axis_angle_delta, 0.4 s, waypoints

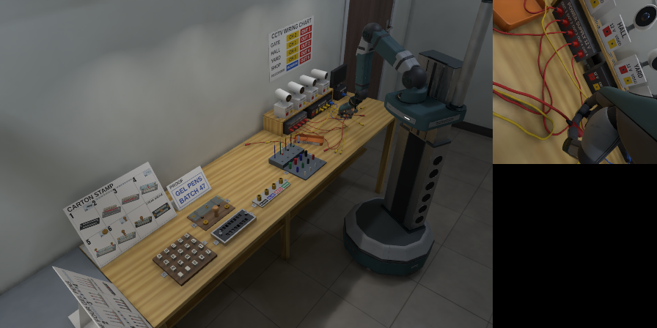R 127 -419 64, -30 -9 -95, 56 -83 -10, 0, tips 18 36 106, 19 57 108, 6 45 63. Base. Camera 1374 1298 1243, -25 -77 -59, -93 35 -6

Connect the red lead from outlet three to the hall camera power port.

position: 6.0 -2.5 3.7; rotation: 0.15 0.41 0.90 26.5; gripper: 0.0; thumb: 0.1 0.9 -0.5; index: 0.2 -1.1 -0.7; middle: 0.0 -0.1 0.1
